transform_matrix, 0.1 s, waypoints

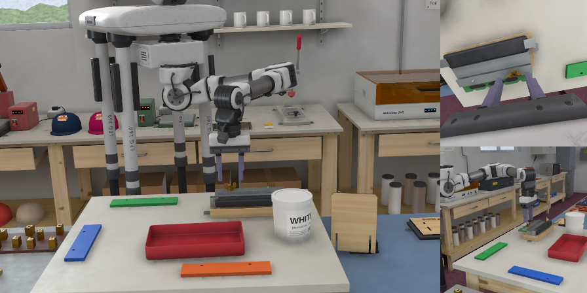R 686 -51 935, 0 -1 -100, -46 -89 1, 47. Camera 1985 -743 1422, -86 44 -26, 46 89 -4
matrix: 0.890 -0.456 -0.002 0.686 -0.456 -0.890 -0.007 -0.051 0.002 0.008 -1.000 0.935; gripper: 0.047

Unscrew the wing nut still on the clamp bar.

matrix: 0.886 -0.464 -0.002 0.686 -0.464 -0.886 -0.007 -0.051 0.002 0.008 -1.000 0.909
